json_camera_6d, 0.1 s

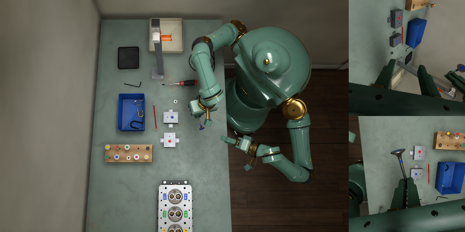R 101 -4 1133, -16 37 92, -95 20 -25, 4. L 234 109 1209, -80 -25 55, -48 -30 -82, 45. Base. Camera 1447, 0 -24 -97
{"right": {"position": [0.101, -0.004, 1.133], "rotation": [0.275, 0.908, -0.315, -0.948, 0.202, -0.245], "gripper": 0.004}, "left": {"position": [0.234, 0.109, 1.209], "rotation": [-0.372, 0.921, -0.119, -0.479, -0.300, -0.825], "gripper": 0.045}, "base": [0.000, 0.000, 0.000]}

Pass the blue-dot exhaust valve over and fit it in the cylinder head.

{"right": {"position": [0.128, 0.023, 1.171], "rotation": [0.262, 0.891, -0.371, -0.964, 0.221, -0.148], "gripper": 0.000}, "left": {"position": [0.233, 0.097, 1.202], "rotation": [-0.430, 0.882, -0.192, -0.450, -0.394, -0.801], "gripper": 0.045}, "base": [0.000, 0.000, 0.000]}
